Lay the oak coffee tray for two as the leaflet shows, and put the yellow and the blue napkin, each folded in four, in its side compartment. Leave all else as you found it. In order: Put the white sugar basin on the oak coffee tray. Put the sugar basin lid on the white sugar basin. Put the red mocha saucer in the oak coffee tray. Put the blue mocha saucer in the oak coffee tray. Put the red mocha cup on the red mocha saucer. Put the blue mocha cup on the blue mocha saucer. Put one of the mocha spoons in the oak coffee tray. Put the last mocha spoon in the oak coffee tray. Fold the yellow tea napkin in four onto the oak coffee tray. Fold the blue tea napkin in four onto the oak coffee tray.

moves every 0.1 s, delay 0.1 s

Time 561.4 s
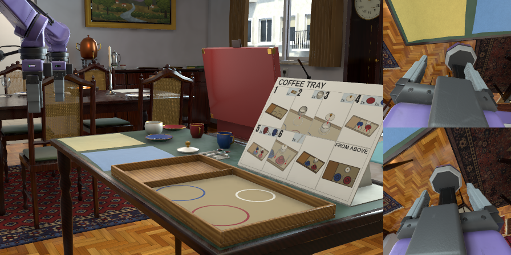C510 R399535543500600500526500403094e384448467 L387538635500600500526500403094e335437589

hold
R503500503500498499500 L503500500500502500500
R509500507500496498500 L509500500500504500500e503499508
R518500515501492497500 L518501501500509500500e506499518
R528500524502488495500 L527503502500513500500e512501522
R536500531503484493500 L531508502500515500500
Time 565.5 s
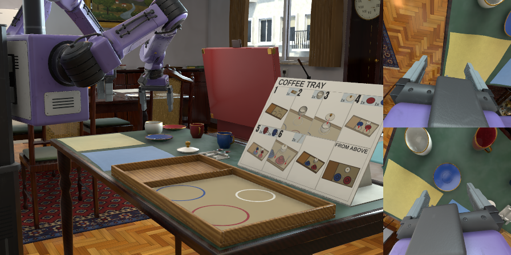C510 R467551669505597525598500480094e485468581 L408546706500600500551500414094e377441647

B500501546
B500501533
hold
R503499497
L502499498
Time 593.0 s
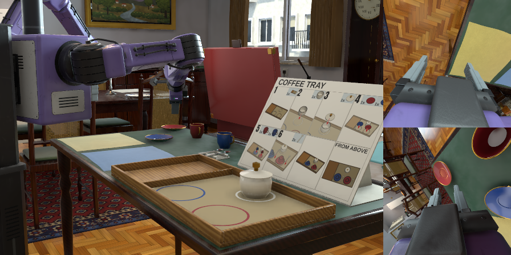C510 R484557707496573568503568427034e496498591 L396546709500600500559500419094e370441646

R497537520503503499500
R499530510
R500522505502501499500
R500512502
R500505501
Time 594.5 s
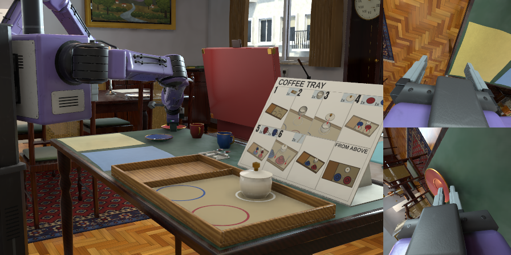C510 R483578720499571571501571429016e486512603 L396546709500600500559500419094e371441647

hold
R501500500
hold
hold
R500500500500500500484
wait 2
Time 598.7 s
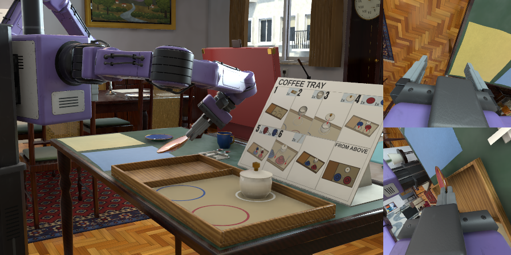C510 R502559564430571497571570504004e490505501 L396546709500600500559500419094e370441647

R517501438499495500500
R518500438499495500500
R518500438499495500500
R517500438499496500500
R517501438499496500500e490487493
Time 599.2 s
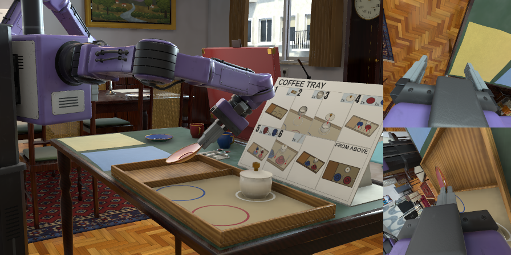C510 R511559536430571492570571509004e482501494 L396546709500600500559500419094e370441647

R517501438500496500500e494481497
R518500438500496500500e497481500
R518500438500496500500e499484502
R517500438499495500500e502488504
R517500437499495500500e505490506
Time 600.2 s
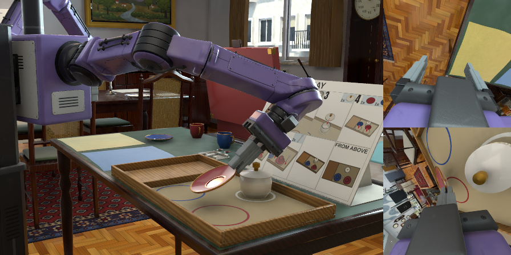C510 R527560479431571483569571517004e486496498 L396546709500600500558500419094e370441647

R509511469
R506511481
R503507491
hold
R500500499
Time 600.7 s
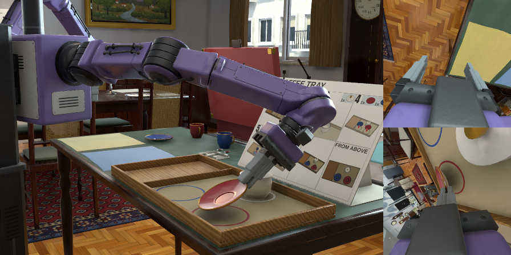C510 R530564471432571481568571519004e489502501 L396546709500600500559500419094e370441646

hold
hold
R500506500500499500500
R500512500
R500517500
R501518500
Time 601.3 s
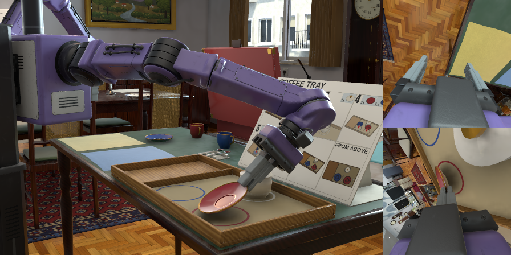C510 R530567470432571481568571519004e490503502 L396546709500600500559500419094e370441647

R501516500
R500514500
R500513500
R500512500
R501511499
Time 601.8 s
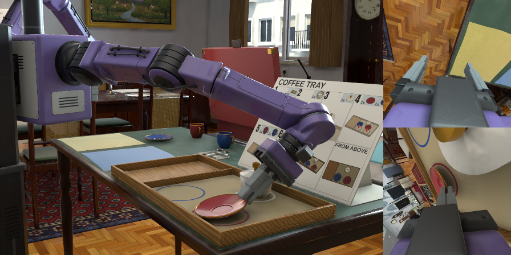C510 R530573471431570480567572519005e493507505 L396546709500600500559500419094e370441647

R501509500
R500506500
hold
hold
hold
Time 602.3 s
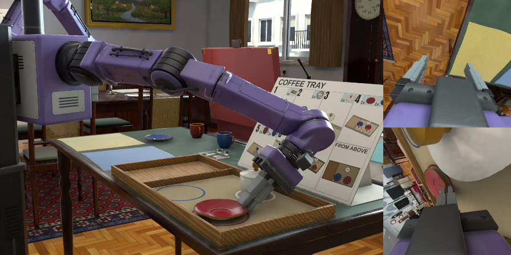C510 R530576470431570480567571519006e493508506 L396546709500600500559500419094e370441647

R500501500501500499510
R500501500501500499508
hold
hold
R500499500
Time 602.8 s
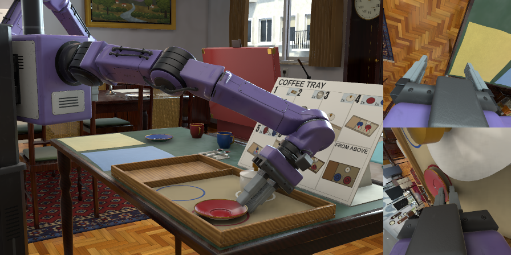C510 R530576470432571481568571520014e493507505 L396546709500600500559500419094e370441646

R504496501
R509490502
R512480503
R510472505
R501466513
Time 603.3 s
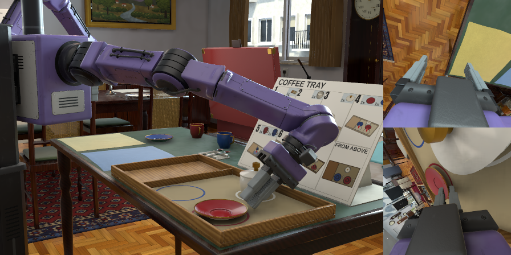C510 R534571471432571481568570520014e494508507 L396546709500600500558500419094e370441646

R491464522500499499500
R481473534500498498500e469463469
R474484546501497498500
R471494555501497498500
R470498557501498498500
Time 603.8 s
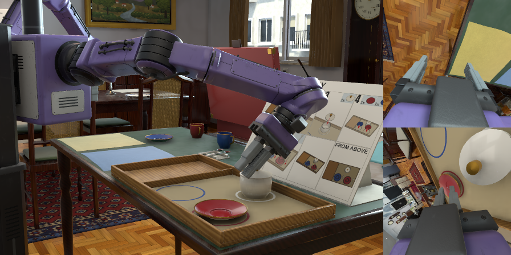C510 R527560485435573479570568522014e482494495 L395546709500600500558500419094e370441647

R470500557501498498500
R470500556502498498500
R470500556502497498500
R470500557502497497500
R470500557502498497500
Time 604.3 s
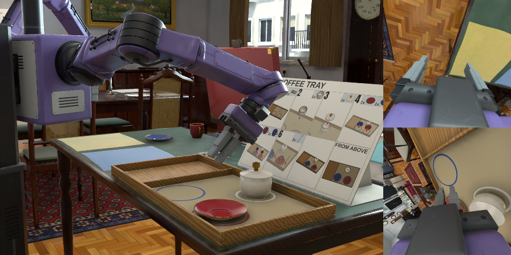C510 R514560512440576476572564527014e475489491 L396546709500600500559500419094e370441647

R470500557502498498500
R470500556502498498500
R470501556502497498500
R470501557502497498500
R470500557502497498500
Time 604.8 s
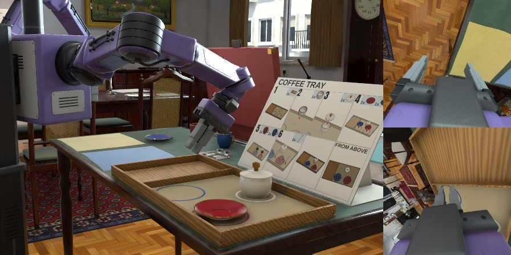C510 R500560538445580476573560532014e478490493 L396546709500600500558500419094e370441646

R470500557502497497500
R470500556502497497500
R470500556502497497500
R471500557502496497500
R474501558504494495500
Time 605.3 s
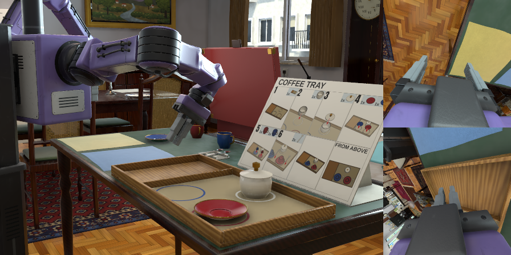C510 R486560564451583474574556537014e490499501 L396546709500600500558500419094e370441646

R478501558505491492500
R483501554507488489500
R487501549509486488500
R492501543510485488500
R495501539511484488500
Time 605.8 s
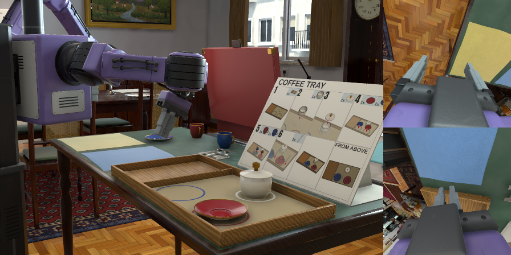C510 R478561588468592475573540555014e502511520 L396546709500600500558500419094e370441646

R497501536511484488500
R498501535512485489500
R499501533512485490500e505515525
R499501532513485490500
R500501531513484490500
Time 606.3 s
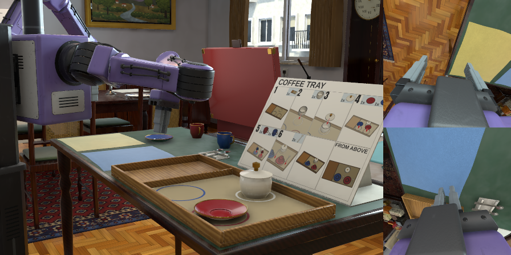C510 R477561605490599487562517577014e505517533 L396546709500600500558500419094e370441646

R500500530514484491500
R501500529514484492500
R501499529514485493500
R500500529514485493500
R500499529515485494500
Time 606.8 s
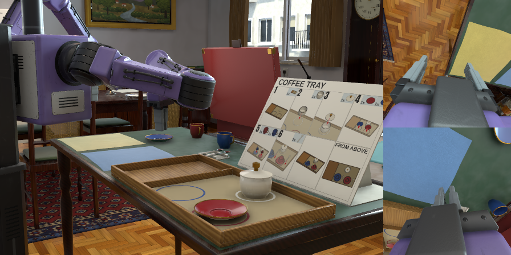C510 R478561619504600508541492591014e505522538 L396546709500600500559500419094e370441646

R499499528516484495500e498504499
R500499528516484496500e499500495
R500499528516484496500e499500495
R500499529516485497500e499500495
R499499529516485498500e498503495
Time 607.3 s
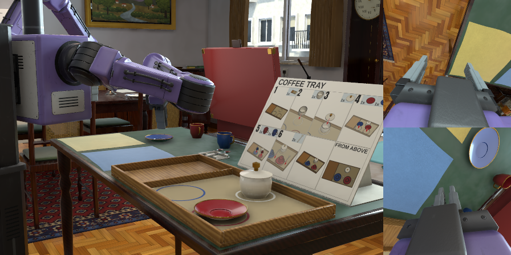C510 R478561632506595532516467593014e505524538 L396546709500600500558500419094e370441646

R498500529517484499500e497504493
R497502528517484499500e496508493
R497504528517484500500e497505494
R497507527516485501500e498504495
R497512526516485502500e497506496
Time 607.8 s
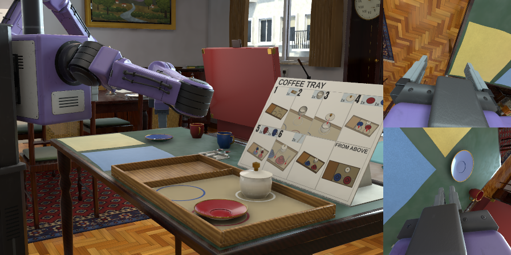C510 R477562645495583555493445583014e504526536 L396546709500600500558500419094e370441647

R498517523514487502500
R498522519512489502500
R498521514509492501500
R498518508506495501500
R499511504
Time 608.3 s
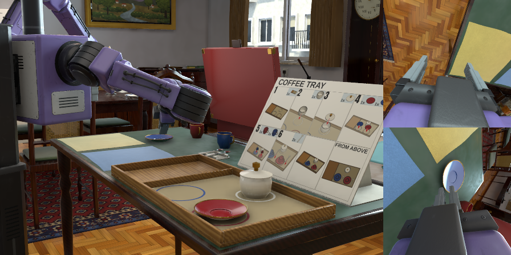C510 R476570655482572567481430569014e502531536 L396546709500600500559500419094e370441646

R499505501
hold
hold
hold
R499504503500500500503
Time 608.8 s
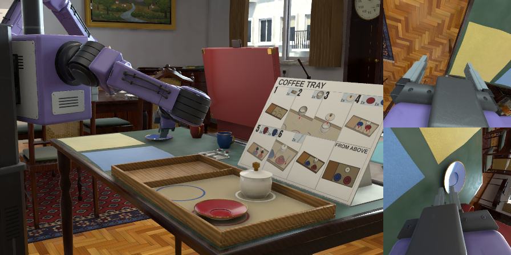C510 R476572655481571568481429568014e502531536 L396546709500600500559500419094e370441646

R498508507
R497511510
R497512512
R497511511
R498509509
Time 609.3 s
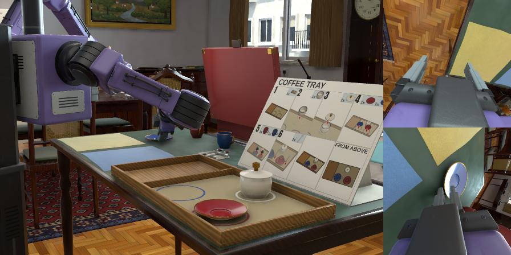C510 R474577660481571568481429568017e501535540 L396546709500600500559500419094e370441646

R499505505
hold
hold
R500500500500500500483
hold
hold
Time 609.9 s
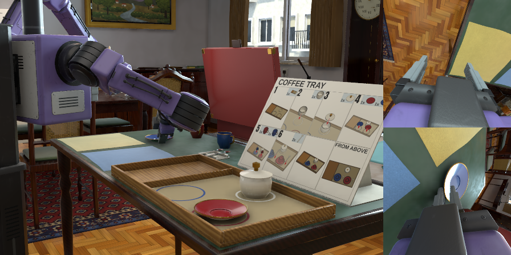C510 R474578661481571568481429568007e501536541 L396546709500600500558500419094e370441646

hold
R500500499e498503500
R500494499
R500486499
R500476499
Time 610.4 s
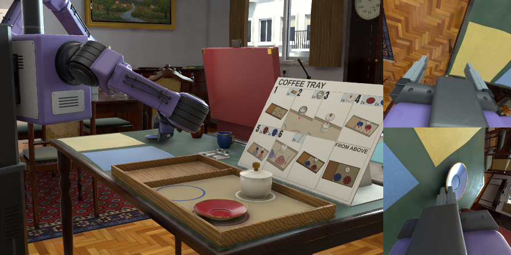C510 R474577661481570569481429567006e501536541 L396546709500600500559500419094e370441647

R501469497
R504463487500499500500e505483490
R507462474500498500500
R510472458
R513483447500497500500
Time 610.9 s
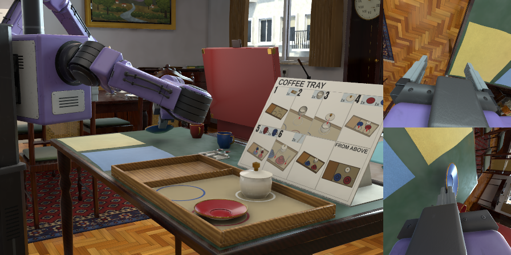C510 R476562655480571568480429568004e503526533 L396546709500600500558500419094e370441647

R515493440
R515498439500497501500
R516500439500497500500
R516500439500497500500
R516500439500497500500
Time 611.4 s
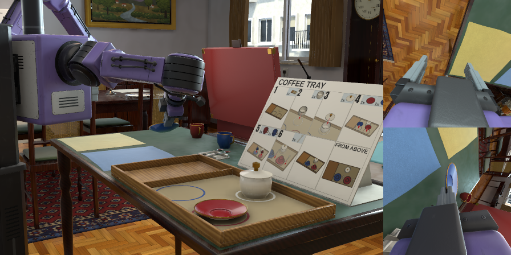C510 R483559627478571567477429567004e493501506 L396546709500600500559500419094e370441647

R516500439500497500500
R516500438500497500500
R515501438500497500500
R513501438500497500500
R512500437500497500500e453495476
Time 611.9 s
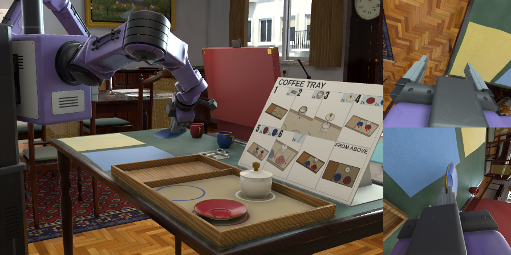C510 R490559598475571566474429566004e472486490 L396546709500600500559500419094e370441647

R511500437500497500500e452506476
R510500437500497501500e453517477
R508501437500497500500e455525481
R507501436500497500500e459523486
R507501436500497500500e465515491
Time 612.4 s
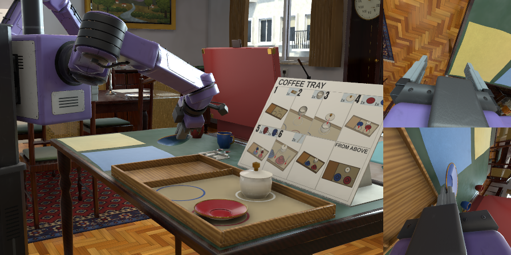C510 R495559569472571565471429564004e450493480 L396546709500600500558500419094e370441647

R506501436500497501500e470513494
R506501436499497501500e478508497
R506501436499497500500e481504498
R506500436499497500500e485509498
R505500436500497500500e491509499
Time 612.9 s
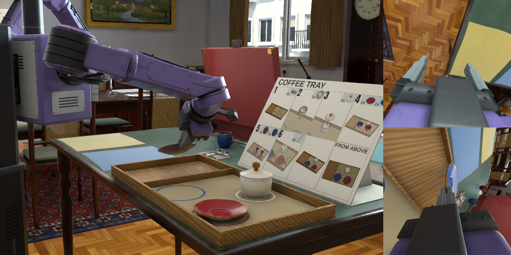C510 R498559540469571564468429563004e439497478 L396546709500600500559500419094e370441647

R505501436500496500500e496512499
R506501436e499516499
R506501437500497500500e502521499
R505503439499497500500e507517499
R504507446499497500500e512510500
